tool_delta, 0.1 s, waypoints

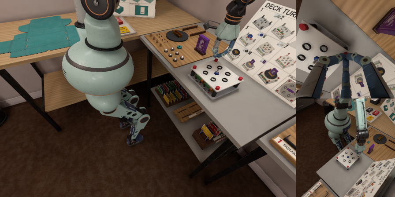R 338 386 602, 0 100 1, 83 0 56, 2, tips 0 -9 146, 7 5 146, -8 6 146. Base. Camera 1278, 1 77 64, 100 -2 0

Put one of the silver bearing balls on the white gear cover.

R527487493500500512538t500480501i517510501m484510500 B500500500
